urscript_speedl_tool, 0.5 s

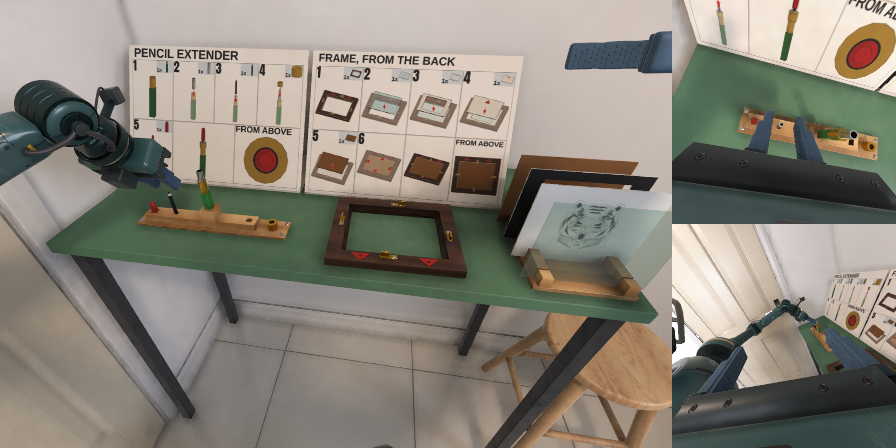R 207 45 261, -97 7 24, 25 18 95, 110. L -314 295 508, 8 80 60, 99 0 -14, 29. Base. Camera 387, 0 61 79, 100 0 0

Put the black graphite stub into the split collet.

speedl(in_tool([0.000, 0.000, 0.000, 0.00, 0.00, 0.00]), a=5) # right
rq_move(0) # right
speedl(in_tool([-0.036, 0.000, 0.048, 0.00, 0.00, 0.00]), a=5) # left
rq_move(199) # left
set_base([0.000, 0.000, 0.000])
